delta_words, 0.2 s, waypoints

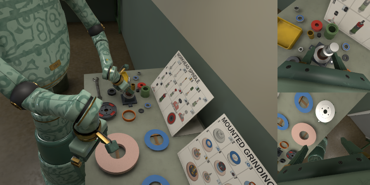R -109 532 296, 0 100 0, -39 0 -92, 110. L -16 725 838, 47 81 36, 59 1 -81, 56. Base. Camera 811, 4 67 75, 100 -6 0

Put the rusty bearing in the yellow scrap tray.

R right 0 L down 18 tipnear 1
